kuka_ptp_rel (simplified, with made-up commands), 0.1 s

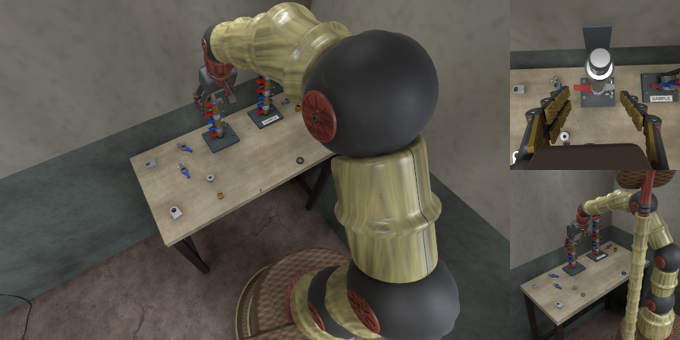R joints -12 0 33 85 4 40 -8, 664 151 932, 37 12 -92, 30 -95 0, 86. Torso joints 25. Base. Camera 45 176 1502, 51 -13 -85, -25 -97 0

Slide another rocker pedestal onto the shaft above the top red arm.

PTP_REL {A1 -1.08, A2 -0.53, A3 0.08, A4 0.51, A5 -1.51, A6 -0.31, A7 3.51}
GRIP(46.4)
